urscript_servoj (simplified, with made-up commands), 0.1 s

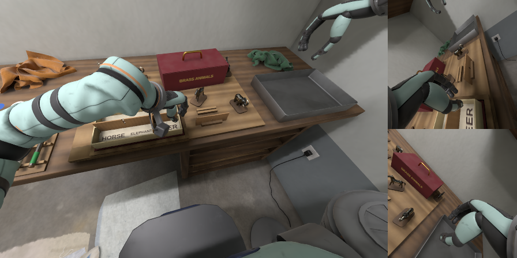R joints 76 116 -37 110 129 -86 50, 470 -410 247, 0 0 -100, 100 0 0, 32, tips 13 17 104, 18 62 105, 4 62 105. L joints 84 36 -50 121 86 -96 72, 447 -54 87, 6 -7 -100, -61 79 -9, 16, tips 13 -25 105, 17 -53 105, 4 -54 106. Torso joints 152. Base. Camera 199 -22 399, 52 -18 -84, -24 -97 6
right: servoj([1.3234, 2.0229, -0.6450, 1.9173, 2.2486, -1.4971, 0.8806])
right: rq_move(154)
right: set_thumb([0.013, 0.017, 0.104])
right: set_index([0.018, 0.062, 0.105])
right: set_middle([0.004, 0.062, 0.105])
left: servoj([1.4604, 0.6293, -0.8749, 2.1146, 1.4986, -1.6773, 1.2525])
left: rq_move(205)
left: set_thumb([0.013, -0.025, 0.105])
left: set_index([0.017, -0.053, 0.105])
left: set_middle([0.004, -0.054, 0.106])
set_torso([0.152])
set_base([0.000, 0.000, 0.0000])

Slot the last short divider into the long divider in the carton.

right: servoj([1.3235, 2.0235, -0.6455, 1.9175, 2.2492, -1.4960, 0.8798])
right: rq_move(153)
left: servoj([1.5414, 0.5603, -0.9557, 2.0849, 1.4501, -1.7784, 1.5166])
